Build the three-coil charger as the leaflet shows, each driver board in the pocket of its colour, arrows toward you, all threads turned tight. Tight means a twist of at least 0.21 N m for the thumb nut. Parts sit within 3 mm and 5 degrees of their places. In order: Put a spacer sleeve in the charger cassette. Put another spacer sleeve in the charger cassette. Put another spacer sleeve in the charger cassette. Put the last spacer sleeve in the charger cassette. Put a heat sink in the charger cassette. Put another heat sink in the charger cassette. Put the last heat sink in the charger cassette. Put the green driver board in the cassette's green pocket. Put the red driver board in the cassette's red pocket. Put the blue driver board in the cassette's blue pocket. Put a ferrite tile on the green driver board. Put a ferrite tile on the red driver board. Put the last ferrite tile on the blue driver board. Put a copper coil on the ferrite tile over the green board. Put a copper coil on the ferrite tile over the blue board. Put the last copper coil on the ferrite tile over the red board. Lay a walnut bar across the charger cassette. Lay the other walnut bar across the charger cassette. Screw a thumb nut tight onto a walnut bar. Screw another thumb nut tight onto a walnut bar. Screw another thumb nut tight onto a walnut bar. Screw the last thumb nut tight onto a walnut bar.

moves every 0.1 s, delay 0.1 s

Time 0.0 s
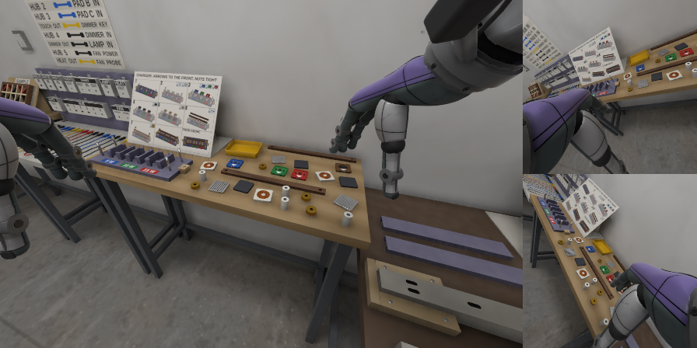C534 R536536312500600500477500597096t515488623i521606624m504606625r487607622e610519281 L444536292500600500523500403096t515512623i521394624m504394625r487393622e385512236 E487534

hold
R500498500 L500498500
R500493500e497500504 L500493500e500502506
R500486499e495497507 L500486499e501500509
R500481500e495492507 L500481500e502495509
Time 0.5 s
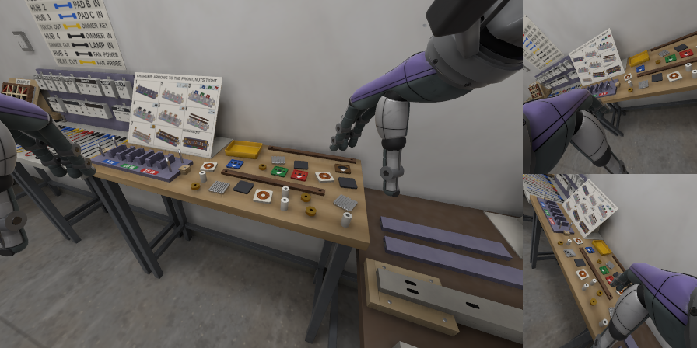C534 R536535312500600500477500597096t515488623i521606624m504606625r487607622e609521283 L444535292500600500523500403096t515512623i521394624m504394625r487393622e386514239 E487534

R500476500501500500500e494488506 L500476500e503490509
R500473500e493485506 L500473500501500500500e504487508
R500475499e494484504 L500475500e503485505
R500477500e496483502 L500477500e503484504
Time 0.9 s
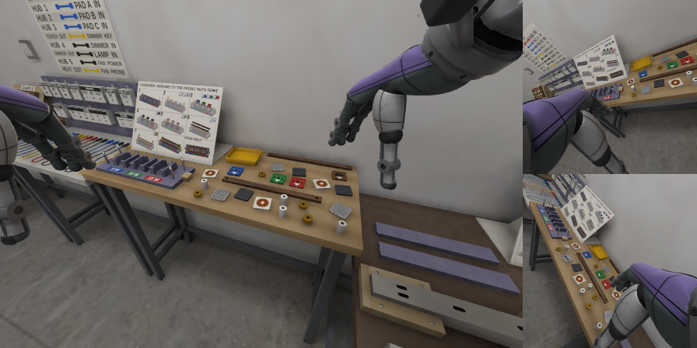C534 R535533314500600501477499597096t515488623i521606624m504606625r487607622e606524287 L444533295500600501523501403096t515512623i521394624m504394625r487393622e387519244 E487534

R500478500e497483502 L500478499e503484503
R500477500e496483502 L500478500e503483503
R500478500e497482501 L500477500e503482503
R500478500e497482501 L500478500e503483503
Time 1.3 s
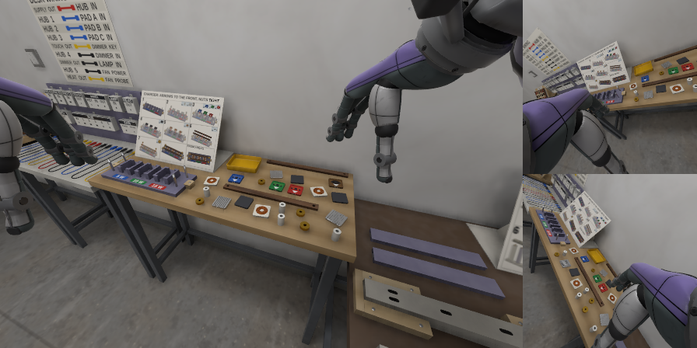C534 R535533316500600501477499597096t515488623i521606624m504606625r487607622e604526290 L443533297500600501523501403096t515512623i521394624m504394625r487393622e387521247 E487534

R500477500e497482500 L500477500e503483502
R500478500e497482500 L500478500e503483502
R500481500e496484499 L500481500e504485501
R500484500e498486499 L500484501e503487500
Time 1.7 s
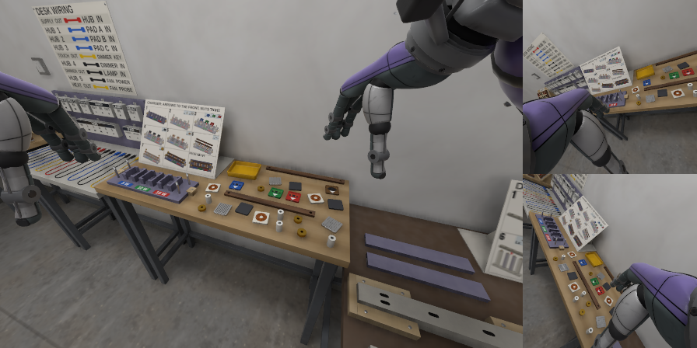C534 R534534319500600501477499597096t515488623i521606624m504606625r487607622e601529293 L443534299500600501523501403096t515512623i521394624m504394625r487393622e388524251 E487534

R500488501e499489498 L500488501499500500500e503490500
R499496501499500500500e498497500 L500496501e503499503
R499501501e498502501 L500501501e501504503
hold
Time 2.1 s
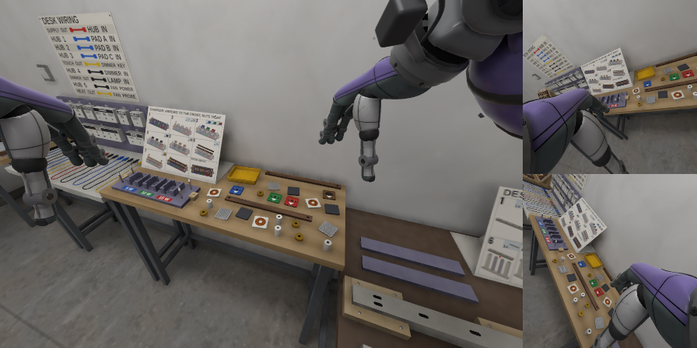C534 R533537321500600500477500597096t515488623i521606624m504606625r487607622e600533294 L442537302500600500523500403096t515512623i521394624m504394625r487393622e389529253 E487534

hold
hold
L493499489e491493483
L484499477e483491466
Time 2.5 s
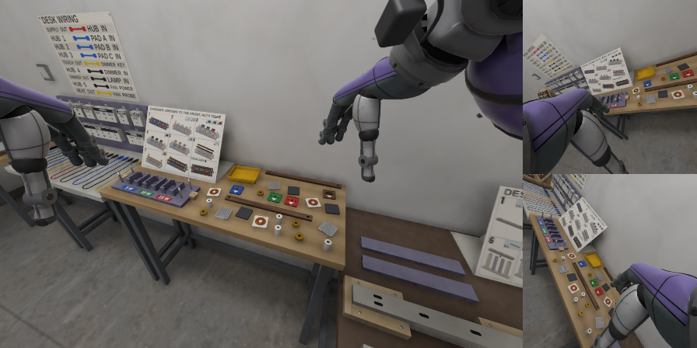C534 R533537321500600500477500597096t515488623i521606624m504606625r487607622e600532294 L441537300500600500523500403096t515512623i521394624m504394625r487393622e387527250 E487534

L477499467e480495455
R500499499 L474500463e482500450
L473499461
L473500461
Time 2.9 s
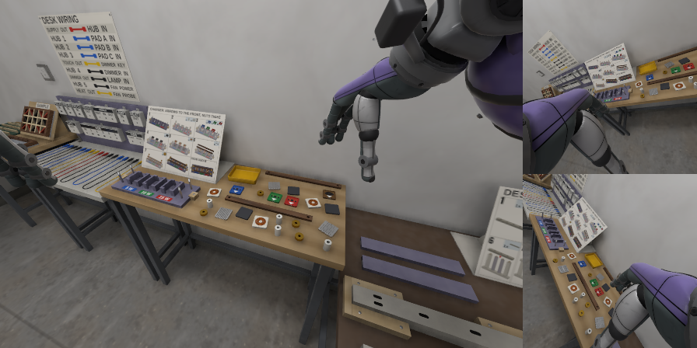C534 R534537321500600500477500597096t515488623i521606624m504606625r487607622e600532294 L430537284500600501523501403096t515512623i521394624m504394625r487393622e379527229 E487534

L473500462
L472499461
L473499461
L473499461
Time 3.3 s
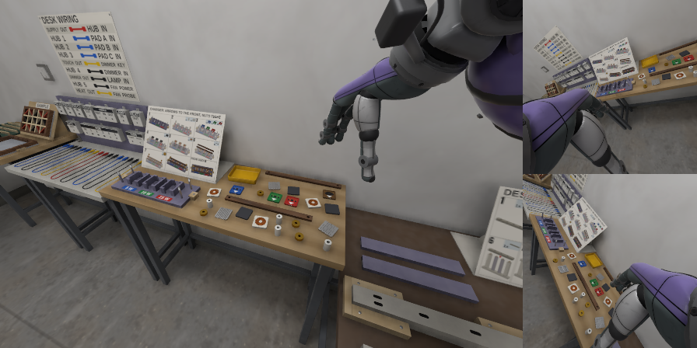C534 R534537321500600500477500597096t515488623i521606624m504606625r487607622e601532294 L418537267500600500523500403096t515512623i521394624m504394625r487393622e379529198 E487534

L473499462e521507433
L473499463e524512443
L477500468e523512455
L482500474e519510468
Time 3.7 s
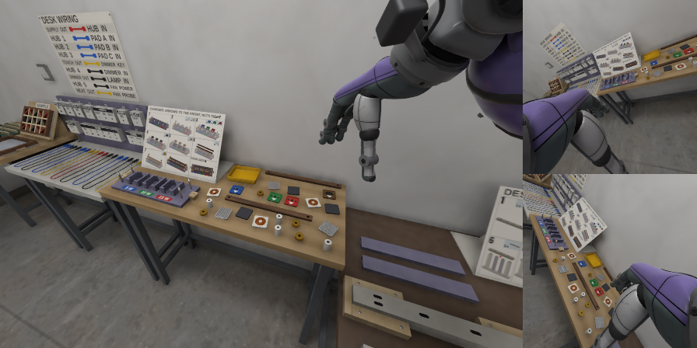C534 R534536321500600500477500597096t515488623i521606624m504606625r487607622e600532295 L407536251500600501523500403096t515512623i521394624m504394625r487393622e389533172 E487534

L489500485e510507484
hold
hold
hold
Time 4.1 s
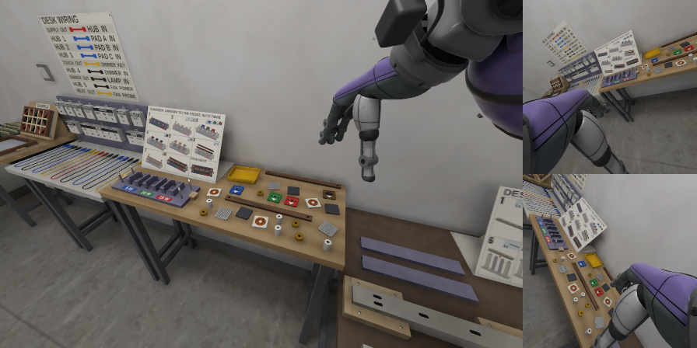C534 R534537321500600500477500597096t515488623i521606624m504606625r487607622e600532294 L405537247500600500523500403096t515512623i521394624m504394625r487393622e392535167 E487534

hold
R501500500
R502502501499500501500
R504505502498501503500
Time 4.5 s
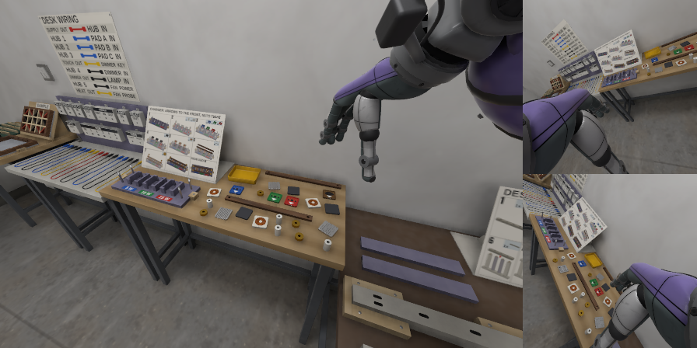C534 R534537321499600500477500597096t515488623i521606624m504606625r487607622e601533294 L405537247500600500523500403096t515512623i521394624m504394625r487393622e392535168 E487534

R506507503498502504500e507510494
R508509504497502504500e508513493
R510511505497502505500e512513488
R513513505497503506500e516513483
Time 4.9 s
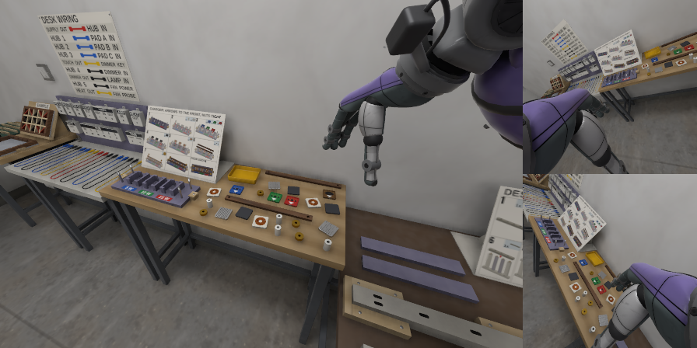C534 R537541323493600496480503598096t515488623i521606624m504606625r487607622e605537290 L405537247500600500523500403096t515512623i521394624m504394625r487393622e392535168 E487534

R516515505497504506500e517513480
R518514505497504506500e517512478
R521514505498505506500e518509474
R522515505498506505500e519505472
